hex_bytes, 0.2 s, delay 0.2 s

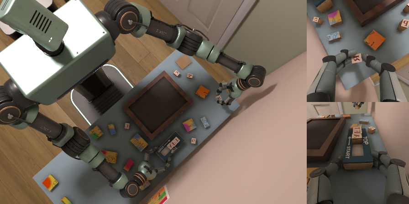R 41 1335 -36, 62 47 63, 71 -1 -70, 59, tips 0 -39 145, 12 37 147, -12 39 146. L 316 1290 239, -46 86 -22, -14 17 98, 15, tips 0 16 145, 12 -10 144, -12 -20 147. Base. Camera 1361, 0 99 17, 100 0 0

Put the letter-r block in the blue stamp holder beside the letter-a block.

800800800800800800A598008008008008008008008008008C676382B8417F87C2FFF800800800800800800800800800800800800
